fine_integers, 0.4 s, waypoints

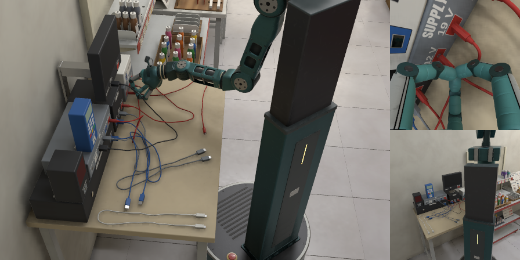R 493 304 26, 40 48 -78, -51 -59 -62, 0, tips 0 -6 135, 7 4 139, -7 4 139. Base. Camera -850 950 1220, 59 -42 -69, -57 -82 1
49279,30373,2588,-23374,8610,-2981,0,0,-623,13479,732,422,13870,-732,423,13856,0,0,0

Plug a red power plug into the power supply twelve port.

49430,30508,2718,-21978,8015,-3474,1827,0,773,12243,-1956,-1170,10967,1957,-1171,10949,9,0,-4
